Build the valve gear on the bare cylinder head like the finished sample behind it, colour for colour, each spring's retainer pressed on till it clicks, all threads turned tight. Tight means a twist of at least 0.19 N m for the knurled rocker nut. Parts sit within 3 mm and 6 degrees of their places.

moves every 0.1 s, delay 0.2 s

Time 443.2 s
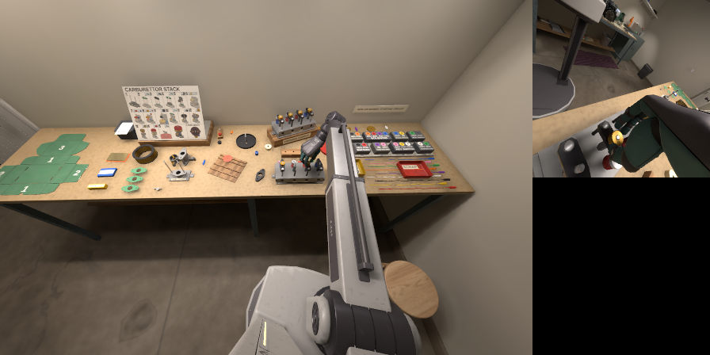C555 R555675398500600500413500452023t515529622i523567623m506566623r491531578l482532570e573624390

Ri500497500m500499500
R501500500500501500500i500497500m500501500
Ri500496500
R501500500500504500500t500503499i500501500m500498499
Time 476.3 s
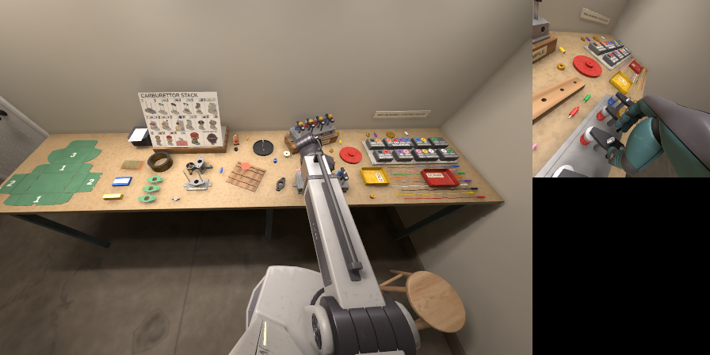C555 R568672385500600500600500504033t515523622i524571623m507572623r492531578l482532569e542622356

R502494501t500498500i500502500m500502500
R503489504500499500500t500495500i500505500m500505500
R508490512500496500500
R514493522500492501500
R521496533500488501500
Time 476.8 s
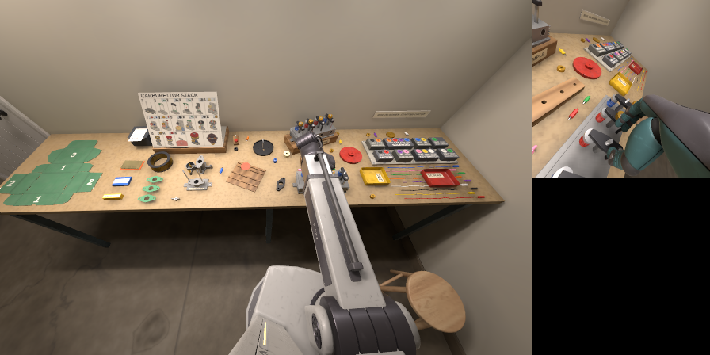C555 R569670386501600500600499504037t515521622i524573623m507574623r492531578l482532570e542620356

R525499540500485500500
R527501543501484500500
R527501545501483500500
R527500544501483500500
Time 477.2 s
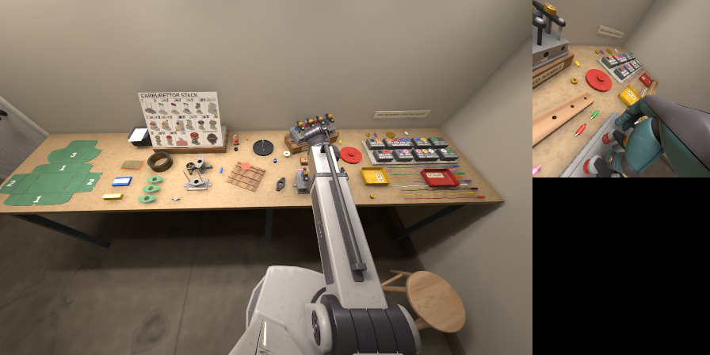C555 R577668399500600499598500521043t515519622i524576623m507577623r492531578l482532570e550618365

R527500544501484500500
R527503544501484500500
R527506544501483500500
R527511542502483500500
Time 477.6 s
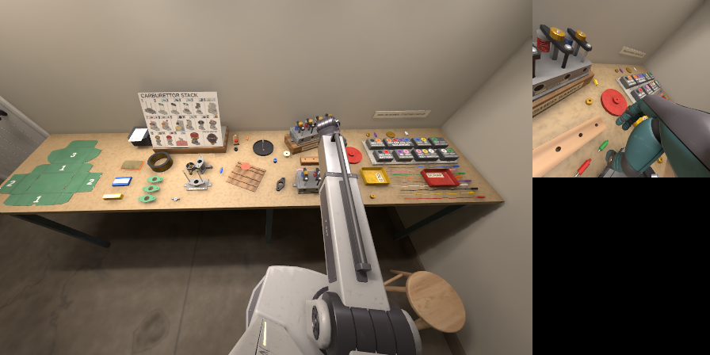C555 R588668418500600499590500544043t515519622i524576623m507577623r492531578l482532570e562618378

R525516541502483500500
R522525536501484500500
R520533531501484501500
R514539522501484501500
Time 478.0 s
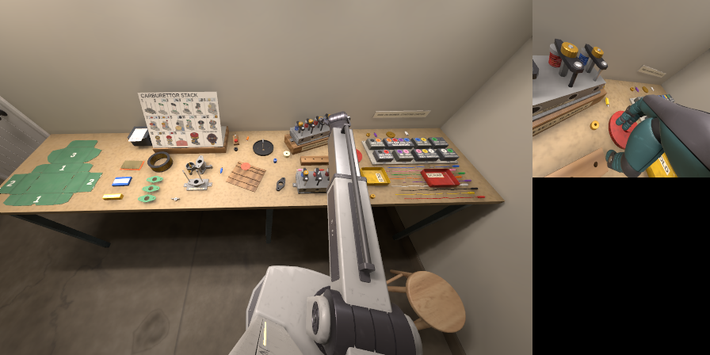C555 R599672437500600500575500566043t515519622i524576623m507577623r492531578l482532570e576622392

R509543513501485500500
R504537506501490500500
R502527502
R501514499501499500500
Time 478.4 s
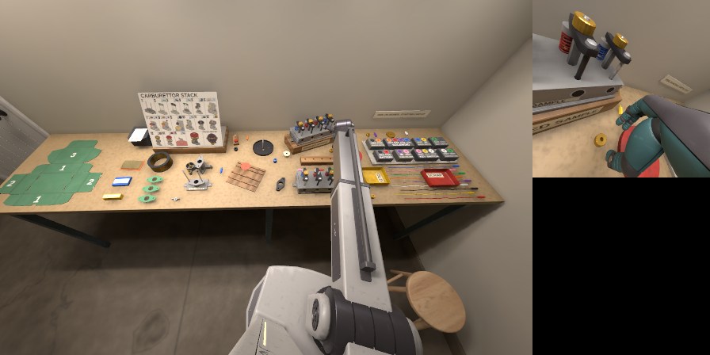C555 R605689447500600499558501582043t515519622i524576623m507577623r492531578l482532570e586636399

R501504499
hold
hold
hold
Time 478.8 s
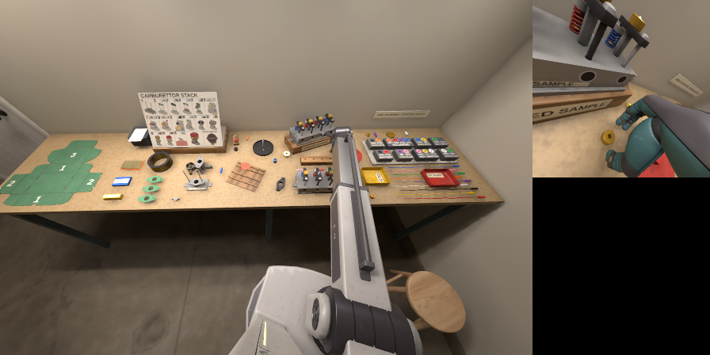C555 R606696448500600500554500584043t515519622i524576623m507577623r492531578l482532570e588642398

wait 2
R498503502t500506500i500492500m500496500
R497506504t500507500i500491500m500494500
R498509504500499500500t500507500i500491500m500494500
R499511503t500505499i500492499m500494499
R499510501t500505500i500492499m500494500
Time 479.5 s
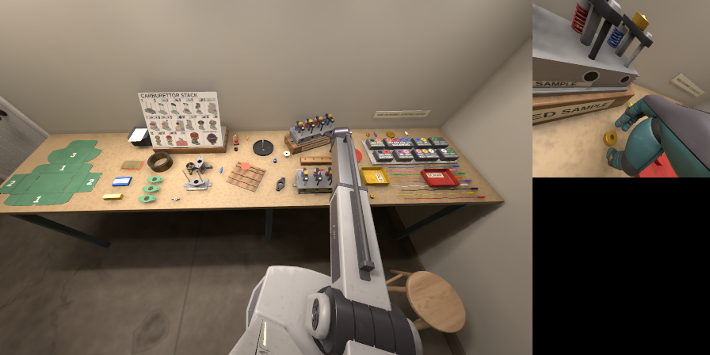C555 R605697449500600500554500584034t515523622i524570623m507573623r492531578l482532570e587644399

R500507500t500504500i500494499m500494500
Rt500504500m500495500
Rt500499500i500502500m500494500
Rt500503499i499499500m500498499
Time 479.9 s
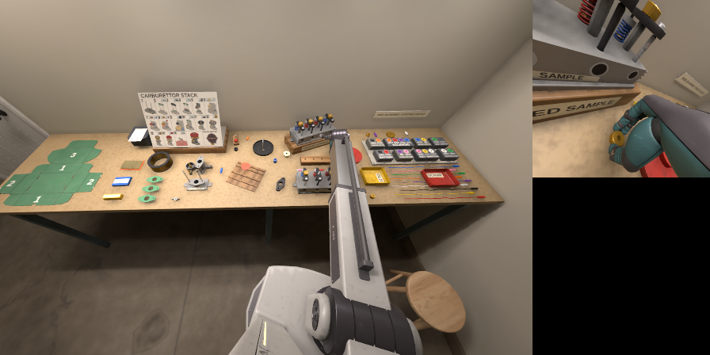C555 R604701449500600500554500584020t515528622i524562623m507566623r492531578l482532570e587647400

Rt501509497i499496499m499497498r500499497l501500499
Rt501511497r500499496l501499496
Rt501509498r500499496
Rt501509498m500496499r500499496l501499496
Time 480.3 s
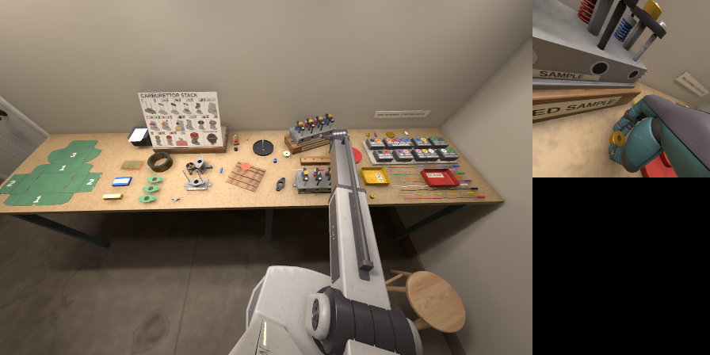C555 R604701449500600500554500584019t515529622i523562623m507564623r492531578l482532570e587647400

Rt501510497i499494499m500495498r500499496l502500496
R501499500r500499496
R501493500r500499496l501500496
R501486500500499500500r500499496l500499496
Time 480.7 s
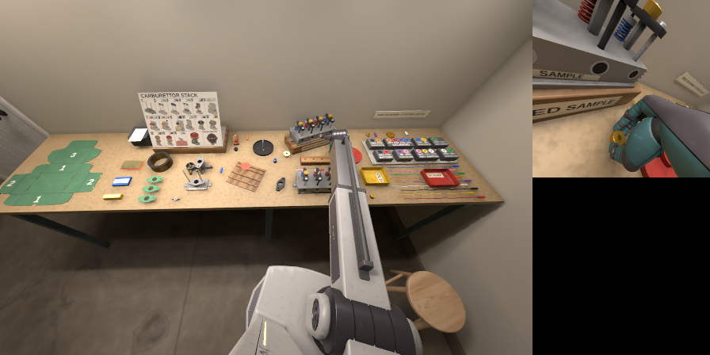C555 R604701449500600500554500584018t515530622i524562623m506564623r492530574l483531565e587648400

R501478499500491500500
R501472498500481501500i499495499m500496499r500499496l500500497
R500466495500474501500t501512497m500495499r500499496
R499462491500470500500t501513496i499494499r500500496l500500498
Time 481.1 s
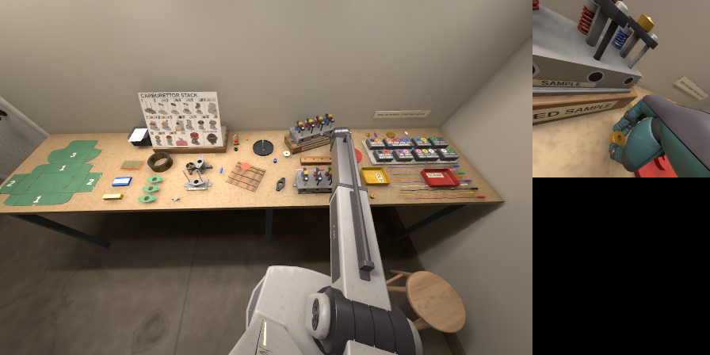C555 R604696449500600500549500587017t515529622i523561623m506563622r492529569l483531560e588643399

R500463484500468500500t501515495i499493498m500494497
R500465479501466501500m500493497r500501497
R499469473501466501500
R498475468500467501500
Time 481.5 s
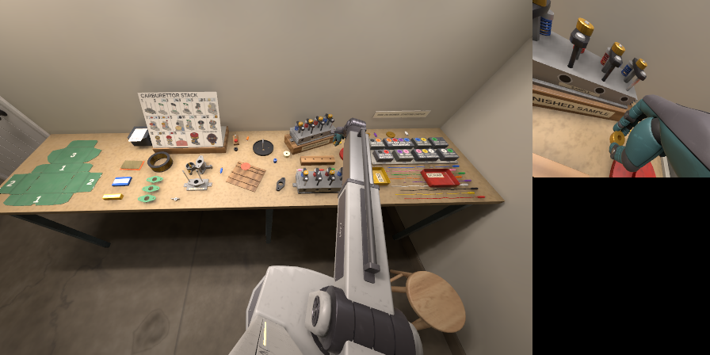C555 R604681445501600500507500600017t515530622i524561623m506563623r492528565l483531557e597629394

R498481463500466501500
R499487461500466501500
R499492459499466501500
R498496459499467501500
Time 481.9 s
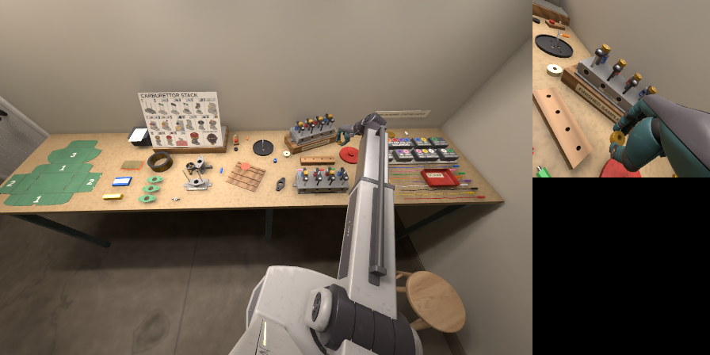C555 R603670431501600501458500591017t515530622i524561622m507563623r492529564l483531556e608620385

R498498458499466501500
R498500459499467501500
R498500458499467501500
R498500459499467501500
